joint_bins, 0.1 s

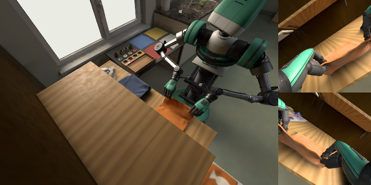R joints 42 49 -60 128 2 -64 72, 497 -80 98, 36 16 -92, 92 8 37, 0, tips 16 38 125, 22 51 126, 6 51 125, -13 46 121, -27 49 109. L joints 33 53 -50 129 4 -59 67, 501 113 96, 36 -16 -92, -92 8 -38, 0, tips 15 -39 125, 22 -54 127, 5 -51 126, -12 -42 119, -28 -49 109. Torso joints 225. Base. Camera 1033 156 949, -39 -43 -81, -68 73 -6

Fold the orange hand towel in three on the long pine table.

131 127 129 126 137 126 124 0 128 128 128 128 128 128 128 128 128 128 128 128 128 128 128 130 127 128 127 133 126 125 0 128 128 128 128 128 128 128 128 128 128 128 128 128 128 128 128 128 128 128
